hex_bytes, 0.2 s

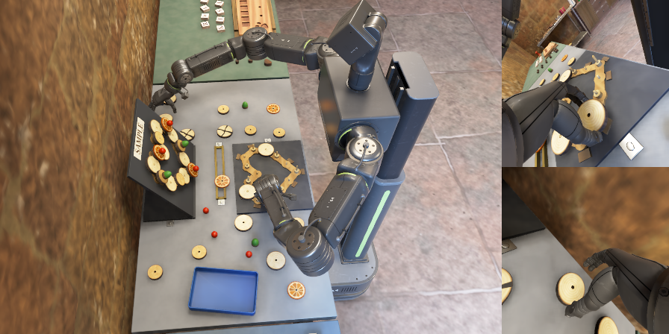R -337 1213 1176, -1 100 0, -97 -1 -25, 73, tips 13 -4 104, 20 82 105, 5 82 105, -8 34 56, -18 33 50. L 78 1218 798, 0 100 1, -9 1 -100, 55, tips 13 -6 104, 20 -73 106, 5 -73 105, -9 -36 47, -18 -34 43. Base. Camera 1259, 0 80 60, 100 -1 0

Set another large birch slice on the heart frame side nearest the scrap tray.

80080080080080080017E8008008008008008008008008008008008008008008008087FF8308008008008037F37F58048008008008008008008008008007FB7F3801800800800
